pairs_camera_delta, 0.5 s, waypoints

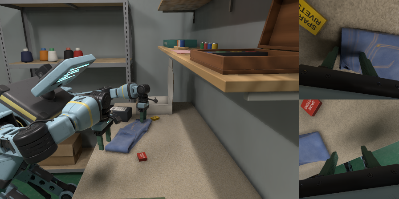R -199 195 970, 3 93 36, -27 35 -89, 60. L -43 137 1487, -1 98 18, -28 17 -94, 54. Base. Camera 561, -1 -96 -27

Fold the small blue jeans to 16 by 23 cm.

R: position x=+0 y=+0 z=+0 | L: position x=+1 y=+17 z=+3 rotation rx=+0.0 ry=+0.0 rz=-0.1 | base forward=+0 left=+0 turn_left=+0.0
